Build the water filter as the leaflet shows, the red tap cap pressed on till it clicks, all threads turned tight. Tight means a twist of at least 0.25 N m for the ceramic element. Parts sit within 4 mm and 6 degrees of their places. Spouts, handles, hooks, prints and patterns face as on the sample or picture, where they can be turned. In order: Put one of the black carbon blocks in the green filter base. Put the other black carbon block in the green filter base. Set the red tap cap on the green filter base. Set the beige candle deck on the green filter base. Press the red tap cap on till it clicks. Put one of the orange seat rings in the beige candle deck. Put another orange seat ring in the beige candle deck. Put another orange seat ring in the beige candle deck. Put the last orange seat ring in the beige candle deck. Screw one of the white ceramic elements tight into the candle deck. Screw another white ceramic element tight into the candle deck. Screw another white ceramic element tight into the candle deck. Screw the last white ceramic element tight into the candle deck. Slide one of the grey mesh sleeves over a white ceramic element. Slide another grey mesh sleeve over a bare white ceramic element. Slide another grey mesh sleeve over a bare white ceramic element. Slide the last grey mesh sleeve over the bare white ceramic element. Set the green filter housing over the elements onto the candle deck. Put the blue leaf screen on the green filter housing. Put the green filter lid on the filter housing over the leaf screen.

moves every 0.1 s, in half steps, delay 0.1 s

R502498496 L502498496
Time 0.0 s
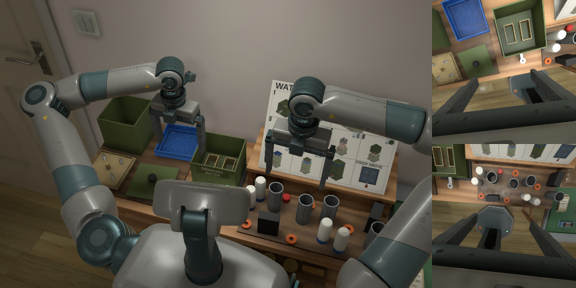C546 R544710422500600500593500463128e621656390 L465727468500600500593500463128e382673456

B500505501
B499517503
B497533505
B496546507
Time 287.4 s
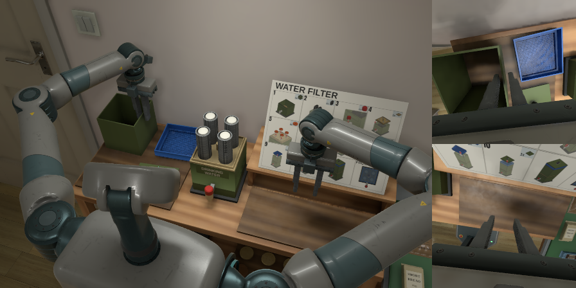C546 R558751443500600500596500472046e614675379 L423757534500600499595500469021e364689472

hold
hold
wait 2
Re499510502 L502470496e507498499
L506438494
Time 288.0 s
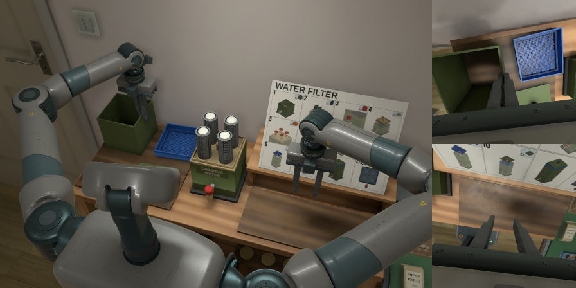C546 R558751443500600500596500472046e614675379 L423757534500600499595500468003e364689472

L515398490
L528368483
L542360473503500504500
L553364465
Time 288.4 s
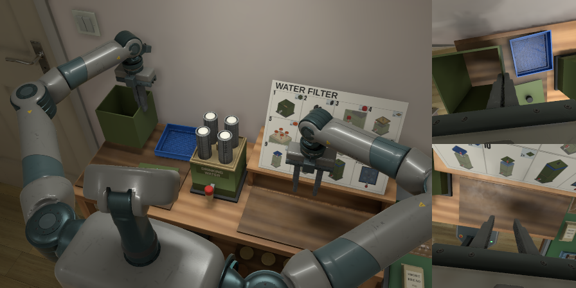C546 R557751443500600500596500472046e614676379 L425743532501600499595498469003e364685471

L563372460
L572378457
L579384452
L584390448e566428504
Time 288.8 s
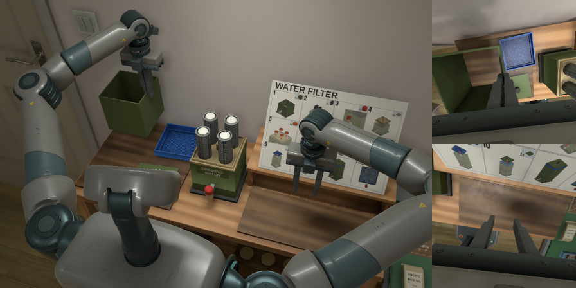C546 R558751443500600500596500472046e614676379 L435724527501600499595499469003e370676472

L590394445e568416497
L594400442e572414494
L597406440e577410488
L600412439e582420488
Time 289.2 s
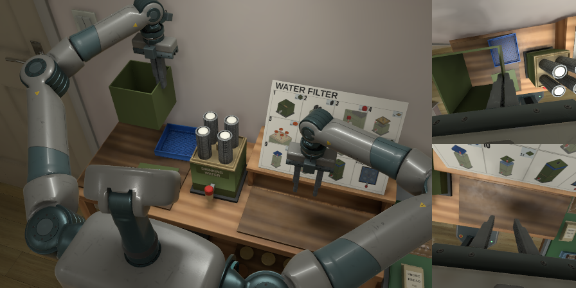C546 R558751443500600500596500472046e614676379 L449708518501600499595499469003e380664472

L601416437501498503500e587428487
L605422434e592428482
L608426432e595428477
L610432433e598436476
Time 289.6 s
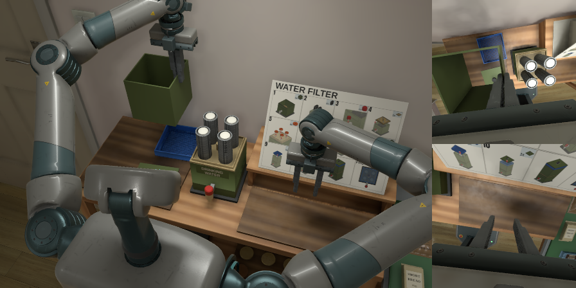C546 R558751443500600500596500472046e614676379 L466695509500600499595499470003e392652470

L611436431e602448476
L614442430e607458477
L615450429502500501500e609466476
L618458428e612470475
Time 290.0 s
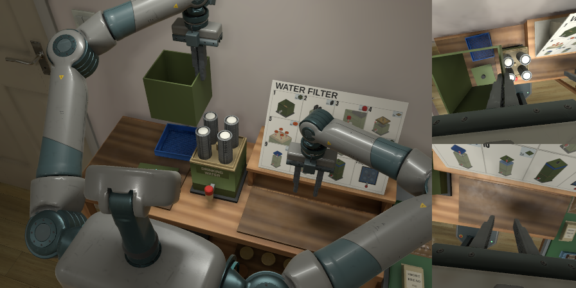C546 R558751443500600500596500472046e614676379 L484686498500600499595499470003e406642466

L618474426e613480473
L616490427e609488476
L596516439e589502483
L571536455502498501500
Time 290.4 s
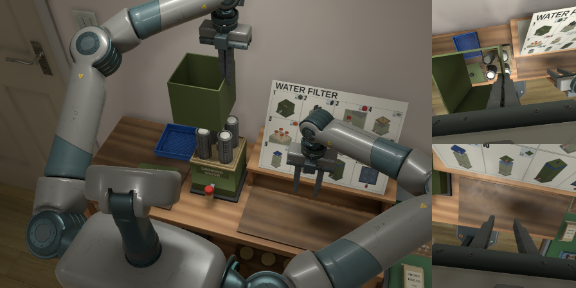C546 R558751443500600500596500472046e614676379 L503683487501600499596499470003e422638462

L538536473
hold
L501506494501500503500
hold
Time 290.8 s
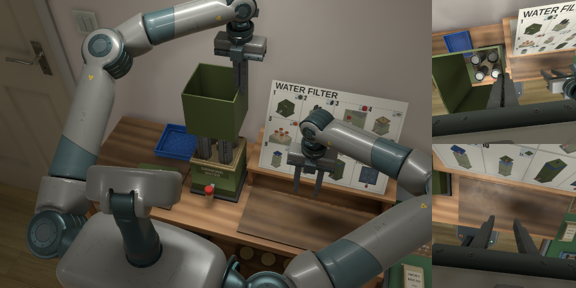C546 R558751443500600500596500472046e614676379 L510688483501600499596499471003e429639461

hold
hold
hold
L494494499501500503500
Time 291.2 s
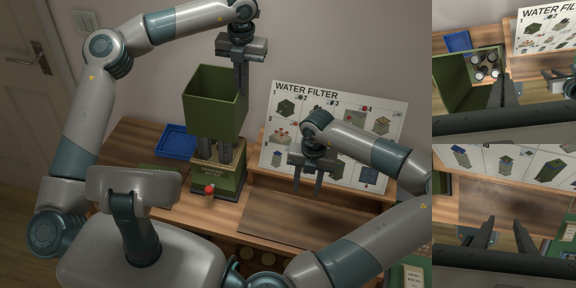C546 R558751443500600500596500472046e614676379 L511688482500600500596499471003e430639461

L494498499
L491504500502500505500
L492522498
L492546498
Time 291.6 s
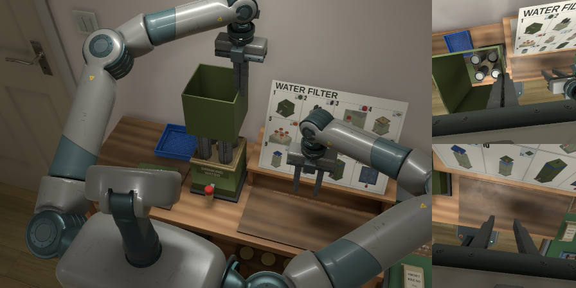C546 R558751443500600500596500472046e614676379 L510689482500600500596500471003e430640461

L494572499
L494594499
L495604497e491550529
L495602497e493548526
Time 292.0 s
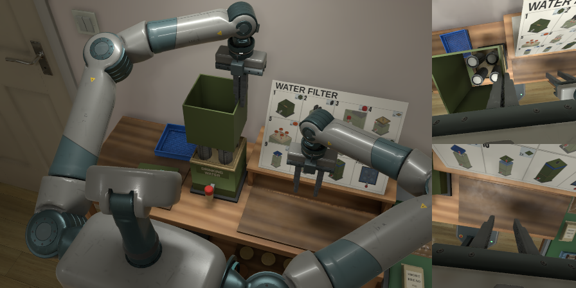C546 R558751443500600500596500472046e614676379 L510701483499600500596501471003e428644464

L495586497e497542521
L496564495e501532514
L497544496e504524509
L495534497e505520507
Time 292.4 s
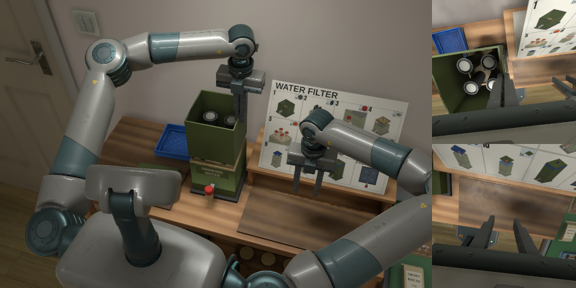C546 R558751443500600500596500472046e614676379 L510715482499600500596501471003e426651468

L496526498e506518506
Le504512505
hold
hold
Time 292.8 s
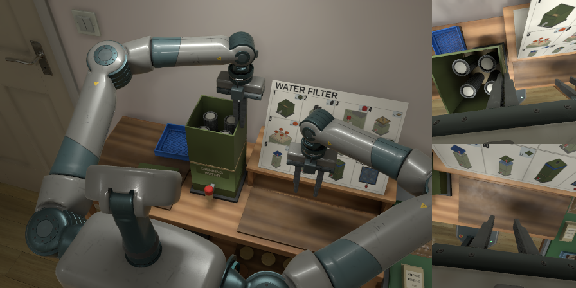C546 R558751443500600500596500472046e614676379 L510720482499600500596501471003e426653470

hold
hold
L494496499
L491498500
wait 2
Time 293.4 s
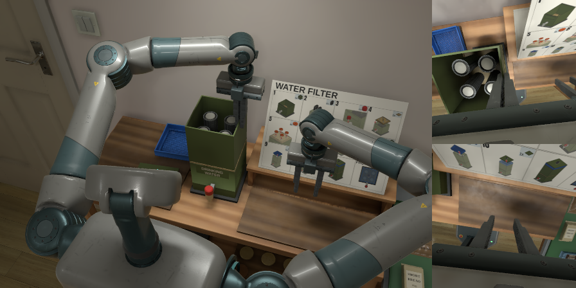C546 R558751443500600500596500472046e614676379 L510720482499600500596500471003e426654470

hold
L492500498502500501513
hold
L494500499
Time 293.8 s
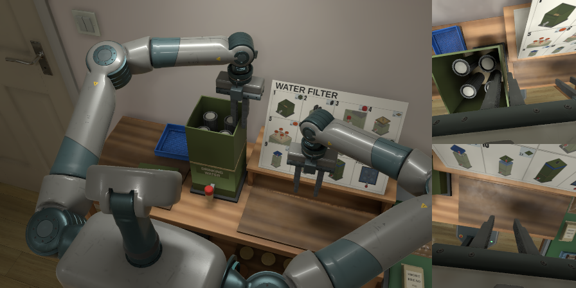C546 R558751443500600500596500472046e614676379 L509720482499600500596501471016e425654470

hold
L498490499
L498462499
L492432502
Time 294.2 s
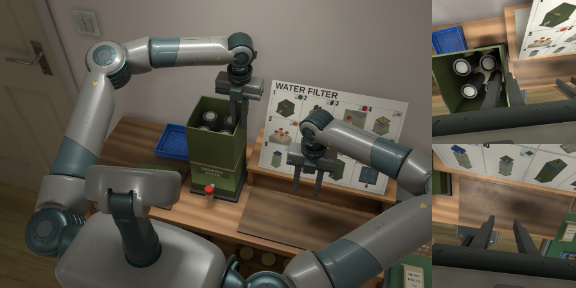C546 R558751443500600500596500472046e614676379 L509719483499600500596501471016e425653470

L471406516e489460483
L444404531500500500504
L415422551500498500500
L394450565
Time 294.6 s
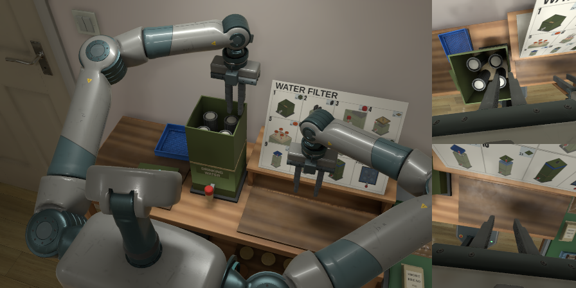C546 R558751442500600500596500472046e614676379 L505706485499600500596501471020e423648467

L381480576500496500500
L377502578500498500505e410518514
L377520578500498500500e413524513
L379532575500498500500
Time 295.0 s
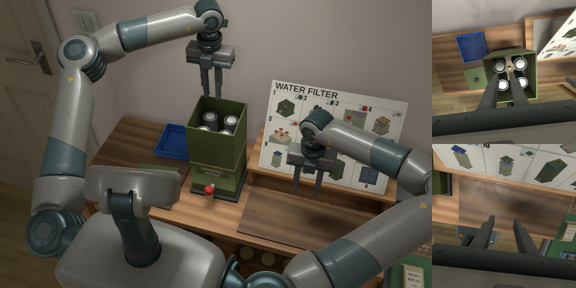C546 R558751443500600500596500472046e614676379 L487703498499600500596501473025e410648469

L382544574
L385554571500496500504
L389564569
L393574569
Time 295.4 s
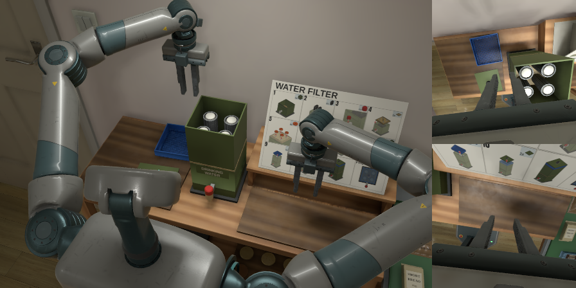C546 R558751443500600500596500472046e614676379 L469710510500600500597500474029e395653471

L398582565502498501500e438552509
L404592561502498501504e444550506
L410598555e449556506
L417606550502498501500e455562507
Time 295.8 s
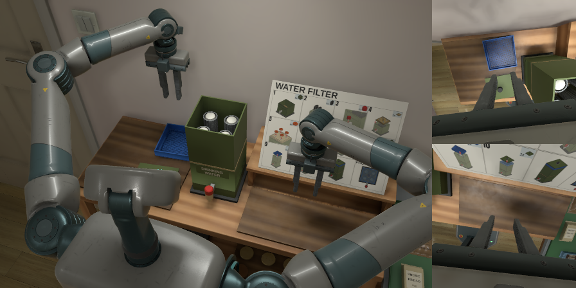C546 R558751443500600500596500472046e614676379 L453723520500600500597500475033e384661472

L425614545e461566508
L434622541500498500500e468568508
L442628534
L452632528500498500503
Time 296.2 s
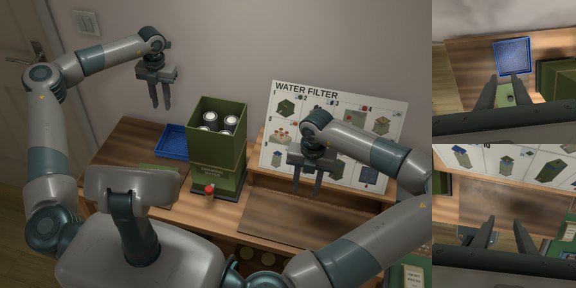C546 R558751443500600500596500472046e614676379 L442742528500600500597500476033e377671473

L463636521
L472636514
L481624510
L488602505503500499500
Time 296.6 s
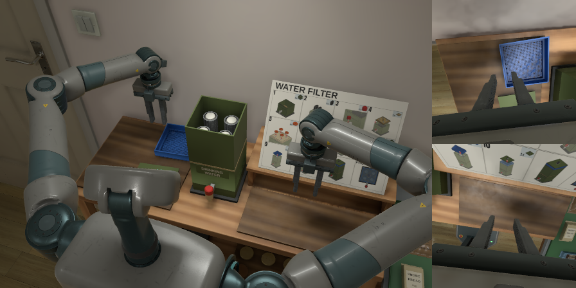C546 R558751443500600500596500472046e614676379 L436763532499600499597501476036e374682474

L496566500
hold
hold
hold
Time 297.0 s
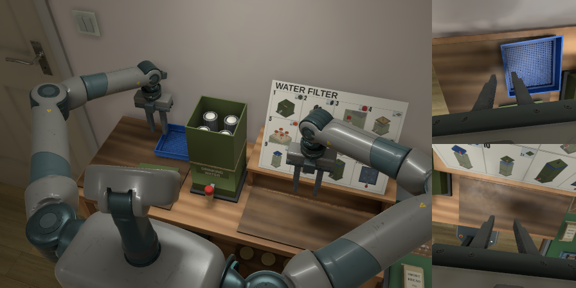C546 R558751443500600500596500472046e614676379 L435774532500600500597500476036e373689475

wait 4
L503496499
hold
hold
hold
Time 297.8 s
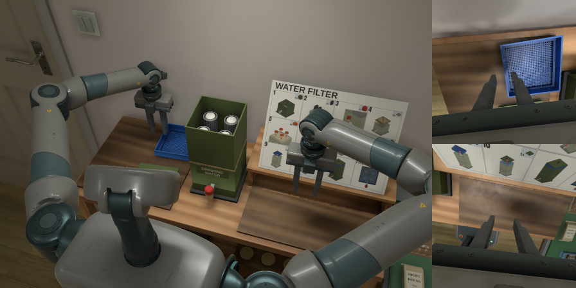C546 R558751443500600500596500472046e614676379 L435774533500600500597500476036e374689475

hold
L502522496500500500485e515510506
L503544495e518520508
L503558495
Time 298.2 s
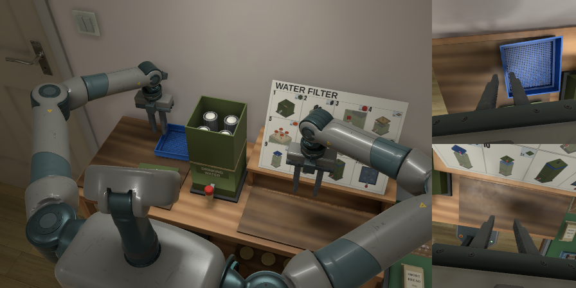C546 R558751443500600500596500472046e614676379 L435776533500600500597500476021e374690475

L502554496500498500500
L501536498
hold
L499506497
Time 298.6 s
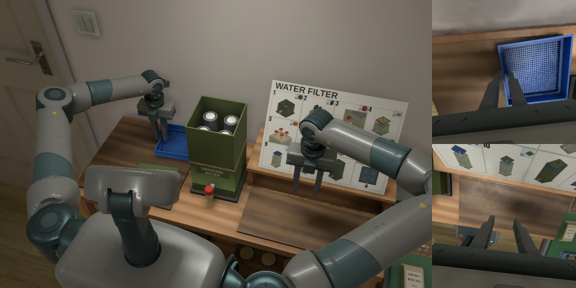C546 R558751443500600500596500472046e614676379 L436784532500600500597500477021e375693476

L499500497500500500478
hold
hold
hold
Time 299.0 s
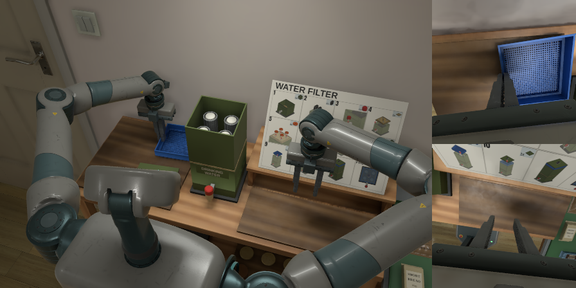C546 R558751443500600500596500472046e614676379 L436784532500600500597500477003e376694476

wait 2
L499466497
L499432497
L501390498
L499366497
L499350497e499432493
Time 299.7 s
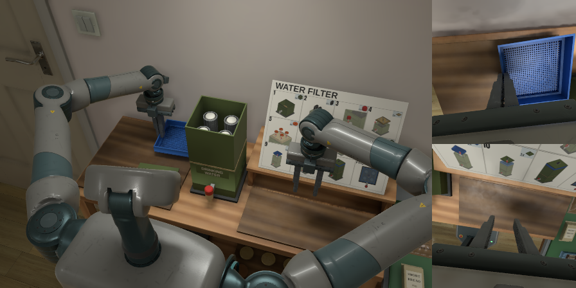C546 R558751443500600500596500472046e614676379 L436777532499600500597501477003e375690475

L499346497e505426491
L499346497e509426491
L501346498
L500346496
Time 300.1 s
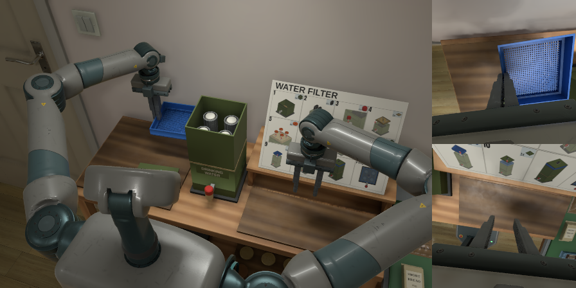C546 R558751443500600500596500472046e614676379 L436753532500600500597500477003e374679474

L500344496
L500344496
L505346491
L515350481e539430487
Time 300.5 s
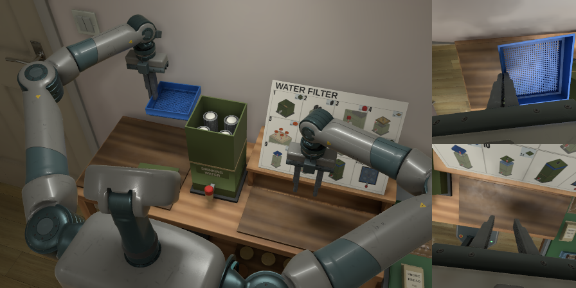C546 R558751443500600500596500472046e614676379 L436729532500600500597500477003e375668472

L530356466500502500500e542430486
L551372446e543432485
L567390428500504500500e542440486
L583416411500504500500e539450487
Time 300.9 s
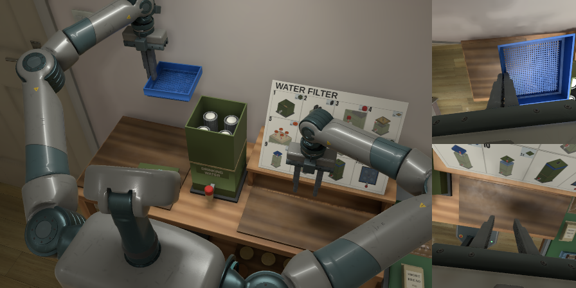C546 R558751443500600500596500472046e614676379 L440706529500600500597500477003e380657469

L594440401498504499500e540458490
L601464396498504499500
L603484392498506499500
L603508392
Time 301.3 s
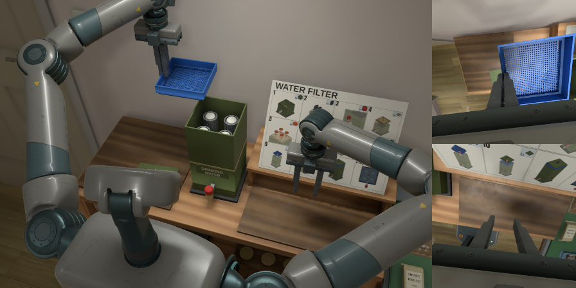C546 R558751443500600500596500472046e614676379 L454695514499600500597501475003e385649467

L599528395498506499500
L583548411e536506509
L564560430e526514510
L538548457
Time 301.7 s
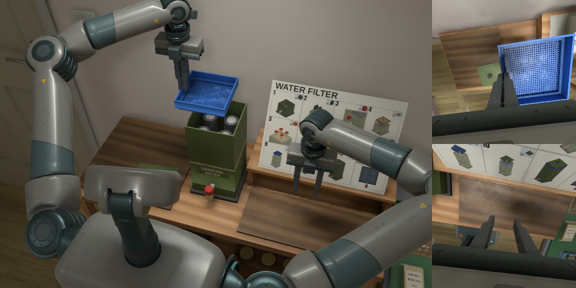C546 R558751443500600500596500472046e614676379 L470698498499600500596501472003e392647467

L517528477
L505508491499500497500
hold
hold
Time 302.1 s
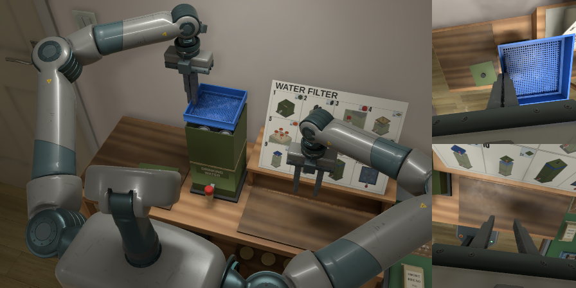C546 R558751443500600500596500472046e614676379 L475705493499600500596500471003e394648468

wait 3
L496500498
hold
hold
L496498498
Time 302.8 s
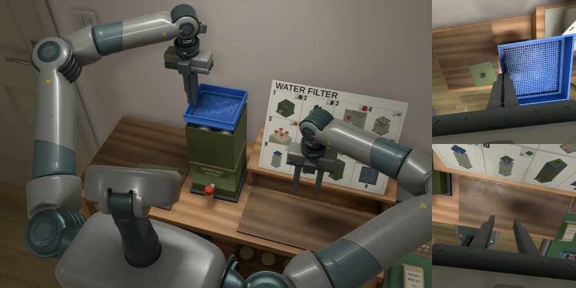C546 R558751443500600500596500472046e614676379 L474705493500600500596500471003e393648468

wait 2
L499502497
L499508497501502498500
L499514497
L499518497
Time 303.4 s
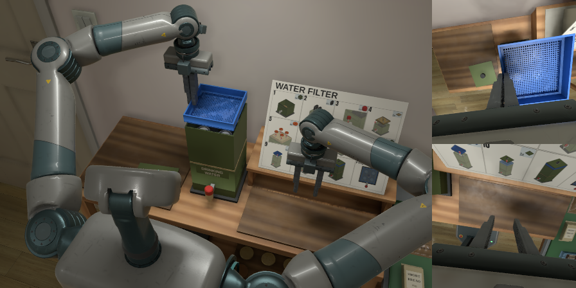C546 R558751443500600500596500472046e614676379 L474705493500600500596500471003e393649469

L499522497
L499522497
L498516499
L496508498
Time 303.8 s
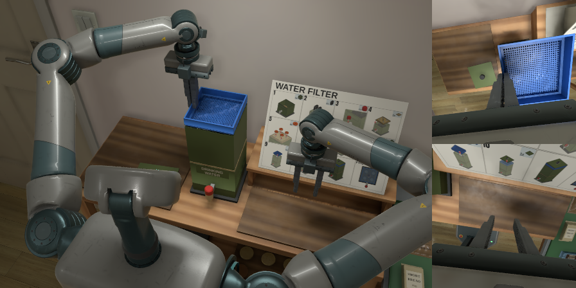C546 R558751443500600500596500472046e614676379 L475709493500600500596500471003e393651469

hold
hold
hold
hold
L499498497500500500513
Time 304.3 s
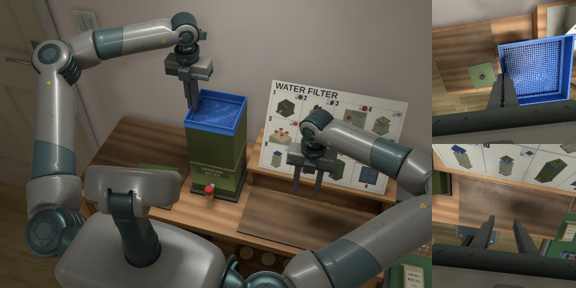C546 R558751443500600500596500472046e614676379 L474710493501600500596499471003e392651470

hold
hold
hold
L495484497
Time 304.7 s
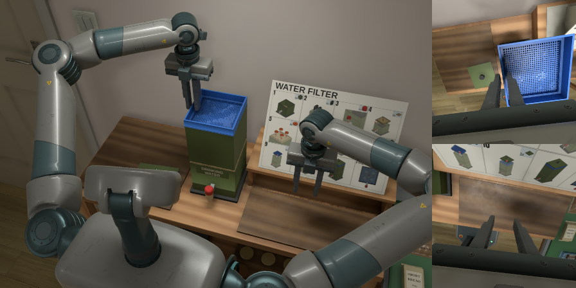C546 R558751443500600500596500472046e614676379 L474710493500600500596500471016e392651470

L489458496
L465442490500498500509
L433442481500496500500e446476477
L404472472500494500507
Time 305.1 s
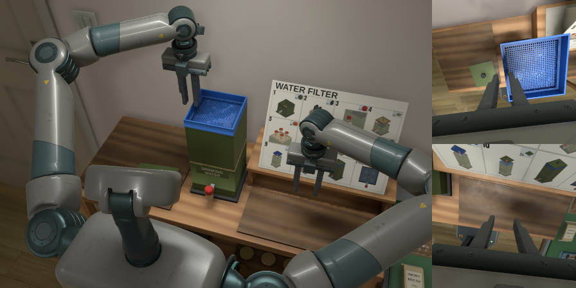C546 R558751443500600500596500472046e614676379 L472704492500600500596500471025e391649469

L388510468500492500500
L387552469500492500505
L396580472499492502500
L409600475499494502504e410552489
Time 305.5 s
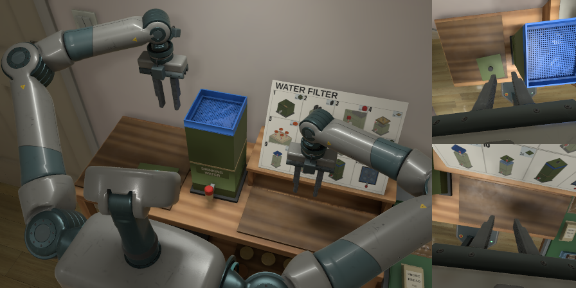C546 R558751442500600500596500472046e614676379 L455706488501600500597499475036e376650465

L420610476499494502500
L430618477499496502503
L438622480500496500500
L448626483
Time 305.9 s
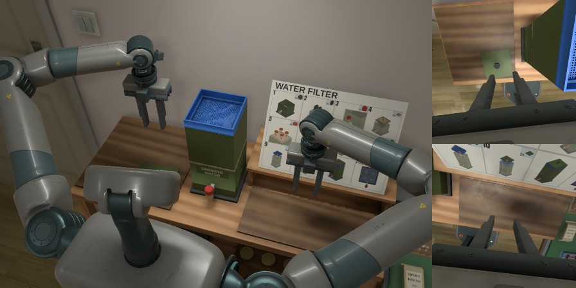C546 R558751443500600500596500472046e614676379 L443724485500600500598500478043e362659463

L456630485500496500500e459566500
L464634487500498500504e471564502
L470634488500498500500e479562505
L476636489e484568507
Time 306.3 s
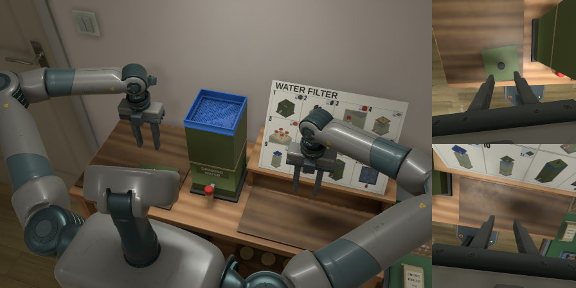C546 R558751443500600500596500472046e614676379 L436745483500600500598500480047e354669463

L482636492e494566511
L488630493
L491616495
L496586495
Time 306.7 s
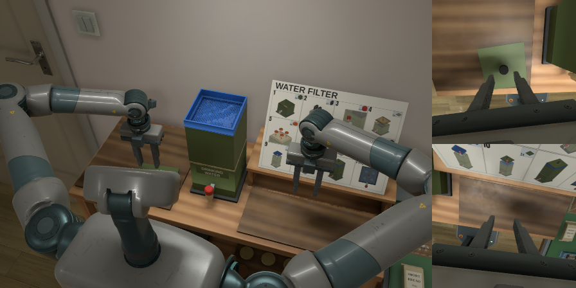C546 R558751443500600500596500472046e614676379 L433767482500600500598500480047e352680464

L497552496
hold
hold
hold
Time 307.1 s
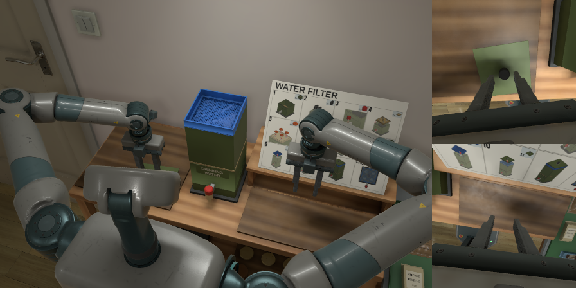C546 R558751443500600500596500472046e614676379 L433775482500600500598500480047e352685465

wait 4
L501496498
hold
hold
L503520499500498500500
L503542499
L503558499
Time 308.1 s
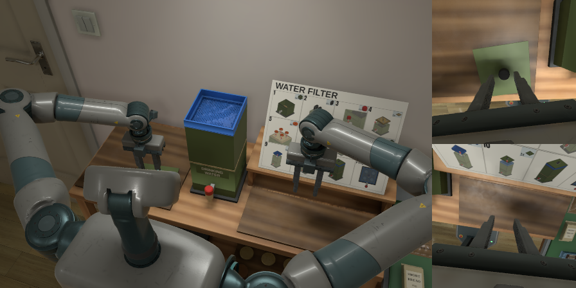C546 R558751443500600500596500472046e614676379 L433776482500600500598500480047e352686465

L500554500e513524509
L498538499
hold
hold
